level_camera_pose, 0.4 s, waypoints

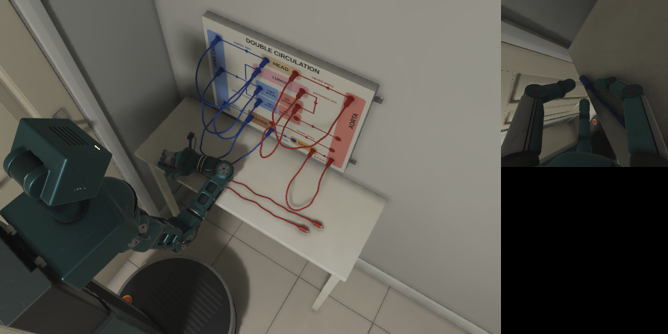R -325 1228 724, -77 57 29, 54 82 -20, 35, tips 0 -25 153, 23 13 152, -22 13 153. Base. Camera 1262, -2 87 50, 100 2 0
R419807431423557529554582480035t500500500i500500500m500500500 B500500500

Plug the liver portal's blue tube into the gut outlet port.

R416810432424558529554582480030t500502500i498498500m502499499
